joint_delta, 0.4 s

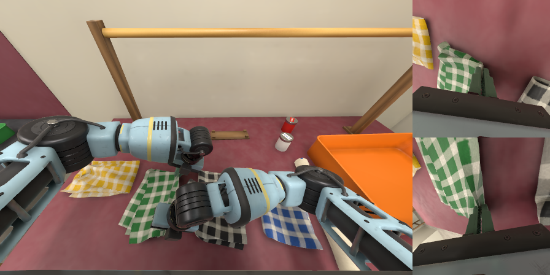R joints 87 9 -88 117 55 -74 106, 301 123 828, 0 46 -89, -1 -89 -46, 5. L joints 112 14 -104 91 -101 101 -103, 483 112 825, 1 45 -89, -3 -89 -45, 4. Torso joints 403. Base. Head 0 45. Camera 197 0 1310, 71 0 -70, 0 -100 0

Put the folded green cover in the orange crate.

R501506501507502497500519 L500496504497502499501520 B500500500
